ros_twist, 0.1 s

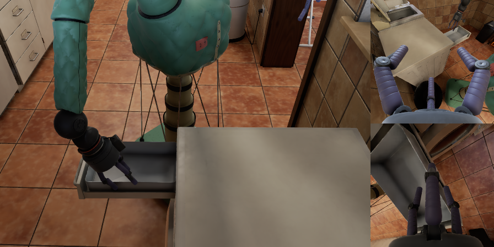R 402 -586 830, 28 31 -91, 72 -69 -2, 61. L 468 83 1167, 22 -90 -37, -83 -37 41, 102. Camera 924 -855 1579, -52 51 -68, 69 72 1

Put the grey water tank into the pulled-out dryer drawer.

right_twist: {linear: {x: -0.050, y: -0.056, z: 0.153}, angular: {x: 0.00, y: 0.00, z: 0.00}}
right_gripper: {position: 0.101}
left_twist: {linear: {x: 0.000, y: 0.000, z: 0.000}, angular: {x: 0.00, y: 0.00, z: 0.00}}
left_gripper: {position: 0.102}
